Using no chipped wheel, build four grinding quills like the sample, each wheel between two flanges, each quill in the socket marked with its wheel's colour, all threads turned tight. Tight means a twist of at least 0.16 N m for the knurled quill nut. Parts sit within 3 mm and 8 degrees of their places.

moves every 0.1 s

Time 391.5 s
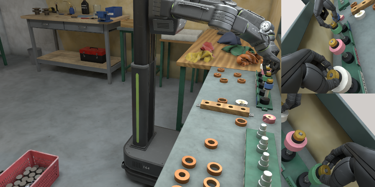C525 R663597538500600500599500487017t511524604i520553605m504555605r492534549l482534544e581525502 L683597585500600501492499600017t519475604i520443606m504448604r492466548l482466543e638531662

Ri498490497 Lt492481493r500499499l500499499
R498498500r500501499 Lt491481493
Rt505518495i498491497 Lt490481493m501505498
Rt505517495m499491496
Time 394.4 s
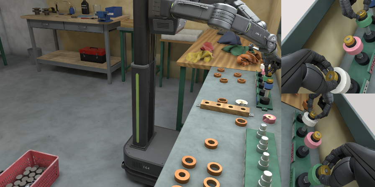C525 R663597538500600500591500542017t512524604i520553605m505555605r491534554l482533548e580523500 L683597585500600500440500580018t514475604i520445605m505444605r492466553l483467548e639519664

R498499501500536500500r500500498l501500498 L499499501500535500500t502471487i498516495m499514494r499500498
R498499501500543500500t505529487i497485494m499484493r500500498 L499499501500542500500t500473488i498515495m499513494r500500498l500500498
R499499501501546499500t507526489i496488495m498486494r500500498l500500498 L499499501499546500500t498478491i497512496m501511496r500500498l500500498
R500498500500538498500t509521492i496491496m498488495r500500498l500500498e509506510 L498498500498539500500r500500498
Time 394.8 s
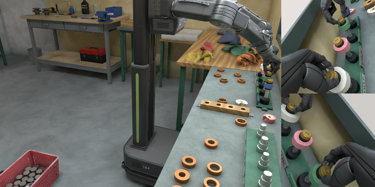C525 R663597538499600500600501502016t507525604i522551605m505556605r492534551l483533546e582521502 L683597585500600502477498597016t520474604i521445605m504446604r492466550l483467546e639526663

R500498499500525498500t511517495i497493498m500490497r500500498 Lt493480492m501509496r500500498l500500498
R499498499t512516495i498494498m500491497r500500498l500500498 Lt492480492r500499498
Rm499490496r500500498
Rt513516495i498494498r500501498l500501499 L496499499500503499500t491481492l500499499
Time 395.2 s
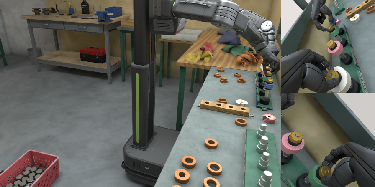C525 R664597539501600500598499481017t510524604i521551605m506556605r492534549l482533544e583521503 L683597585500600499497501600017t519474604i520443606m504446605r492466548l482467544e638531662

Rl500501499
Rt505519494i498493498m500488495 Lt490481492r500499499
Rt499521492i499492497m500486493r499501499l500501499 L496498499501501500500t491478491i498516495l500499500
Rt495517493m500489495 Lt491476490m501509496
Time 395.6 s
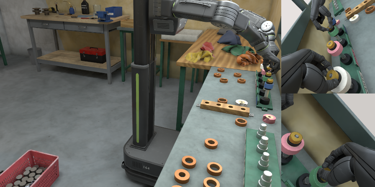C525 R664597539501600500598499480005t521533602i519547603m505554605r492535548l482534543e583521503 L683597585500600499498501600017t517474604i520443606m504446604r492465547l482466543e638531662

Rt494514494i499493498m499488496 Li498517494r499499499
Rt493506498i499496499m499491497r500501499 Ll500499499
Rt495501501i499497500m500492498 Lt496479491i498515495m501509496
R496499498500499500500t494498502i500499500m500495498r500500501l500500501 Lt496490497i499507498m501504498l501500500
